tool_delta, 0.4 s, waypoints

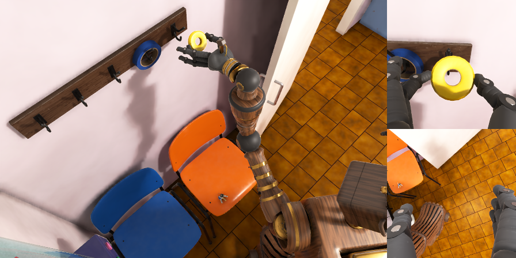R 894 1245 622, -27 91 33, 92 14 37, 126, tips 0 -75 145, 23 74 147, 0 74 147, -23 74 147. L -4 797 744, -66 6 75, 75 4 66, 65, tips 0 44 145, 23 -83 143, 0 -38 147, -23 -78 145. Camera 2423, -2 89 45, 100 3 0

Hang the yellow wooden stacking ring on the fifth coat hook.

R500500500 L550487531504496496485t500489499i500500500m500516497r500500500
